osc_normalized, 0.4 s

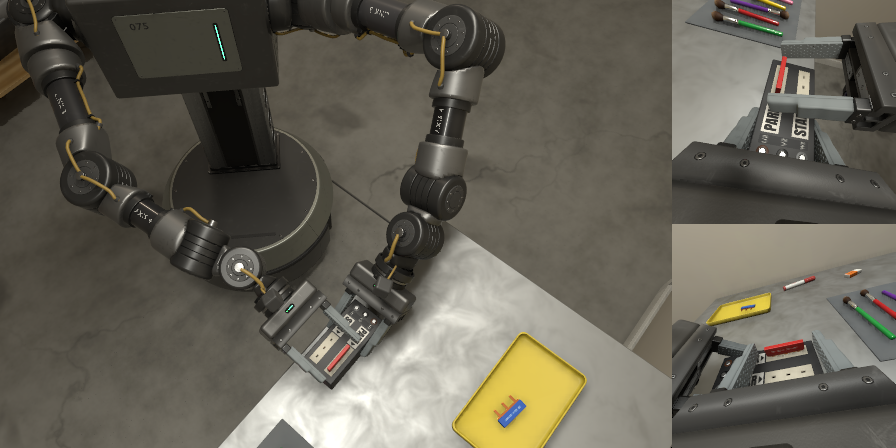R 744 258 57, 68 68 -28, 71 -71 0, 76. L 701 285 20, 57 -56 -60, -70 -71 0, 65. Camera 1009 271 1026, -46 0 -89, 7 100 -3

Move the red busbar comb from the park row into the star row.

[0.003, -0.001, -0.004, -0.001, 0.002, 0.015, -0.38, -0.003, 0.000, 0.001, 0.000, 0.000, 0.000, 0.00]
